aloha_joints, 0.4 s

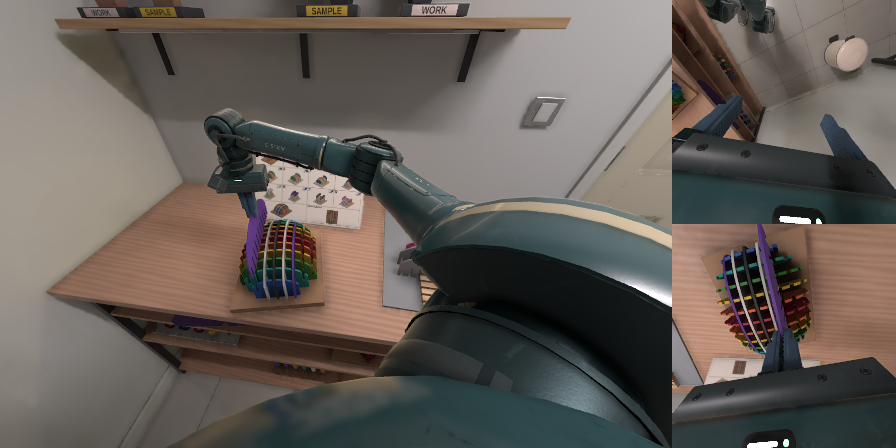R joints 80 34 -71 70 -103 100 -107, 573 -240 224, 0 -1 -100, 64 77 0, 3. L joints 169 73 -126 120 -51 115 -131, 270 330 458, 1 0 -100, 0 100 0, 110. Torso joints 469. Base. Head -45 41. Camera 89 -60 586, 54 -54 -65, -71 -71 0
[2.952, 1.268, -2.193, 2.086, -0.889, 2.004, -2.294, 1.00, 1.403, 0.592, -1.241, 1.220, -1.793, 1.741, -1.863, 0.03, 0.469, 0.000, 0.000, 0.000, -0.784, 0.707]

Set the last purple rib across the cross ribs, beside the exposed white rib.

[2.951, 1.267, -2.193, 2.085, -0.890, 2.004, -2.294, 1.00, 1.333, 0.591, -1.266, 1.208, -1.824, 1.657, -1.872, 0.00, 0.469, 0.000, 0.000, 0.000, -0.784, 0.707]
